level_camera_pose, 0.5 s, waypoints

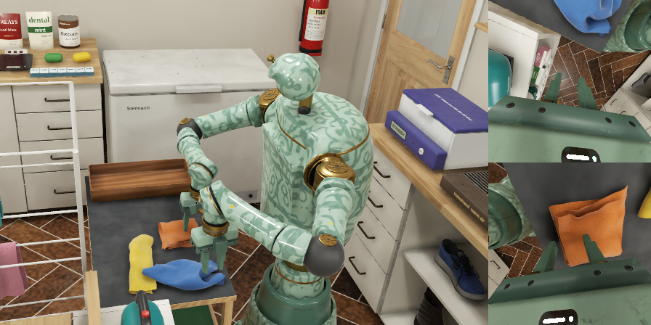R -67 1100 1466, -8 100 -3, -95 -9 -29, 50. L 0 962 1120, 0 100 0, 90 0 44, 31. Base. Camera 1132, 4 50 87, 100 -8 0
R483775616492600497405491471050 L500741530500600500590500544031 B500500500

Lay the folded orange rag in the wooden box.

R483780616492600497405492471050
